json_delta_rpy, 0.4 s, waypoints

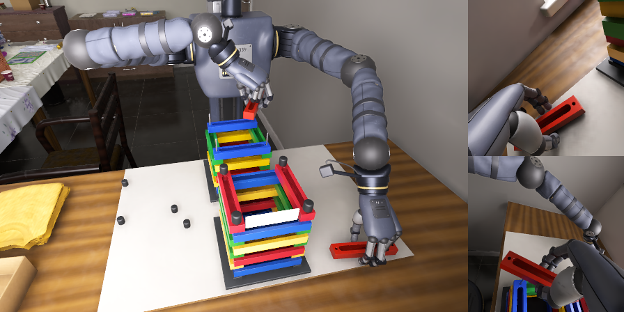R 414 -8 243, -18 10 -98, 46 89 1, 22, tips 15 29 124, 24 66 125, 7 66 125, -10 43 56, -22 42 51. L 769 161 26, 0 0 -100, -99 12 0, 41, tips 15 -19 124, 24 -75 125, 6 -75 125, -10 -40 66, -22 -39 59. Base. Camera 1057 -193 564, -78 15 -61, 20 98 0

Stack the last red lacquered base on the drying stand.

{"right": {"position": {"x": 41.3, "y": -112.9, "z": -6.9}, "rotation": {"roll": -0.2, "pitch": 0.1, "yaw": 25.5}, "grip": 0.08, "thumb": {"thumb_x": 2.0, "thumb_y": 22.4, "thumb_z": -7.3}, "index": {"index_x": -1.8, "index_y": -11.8, "index_z": -3.7}, "middle": {"middle_x": -0.6, "middle_y": -12.2, "middle_z": -5.2}, "ring": {"ring_x": -0.2, "ring_y": 0.3, "ring_z": -0.2}, "little": {"little_x": 0.4, "little_y": 0.0, "little_z": -0.1}}, "left": {"position": {"x": 0.1, "y": 0.1, "z": -0.2}, "grip": 0.44, "thumb": {"thumb_x": 0.0, "thumb_y": 0.2, "thumb_z": 0.1}, "ring": {"ring_x": 0.0, "ring_y": -0.1, "ring_z": -0.3}, "little": {"little_x": 0.3, "little_y": 0.6, "little_z": -0.4}}}
